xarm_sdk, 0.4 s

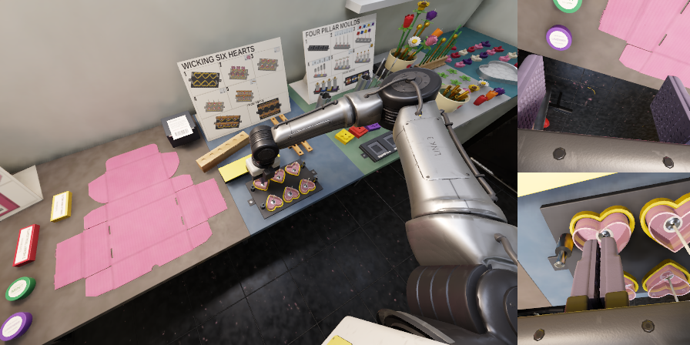R 469 -253 841, 0 0 -100, -17 -99 0, 1. L 620 407 1043, 0 0 -100, 0 -100 0, 94. Camera 215 -42 1398, 42 -32 -85, -61 -79 0
right.set_servo_cartesian([469.4, -252.8, 841.0, -179.9, -0.1, -9.8])
right.set_gripper_position(13)
left.set_servo_cartesian([620.0, 407.2, 1043.1, 180.0, 0.0, 0.1])
left.set_gripper_position(850)

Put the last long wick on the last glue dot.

right.set_servo_cartesian([469.4, -252.5, 838.6, -179.9, -0.1, -9.8])
right.set_gripper_position(285)
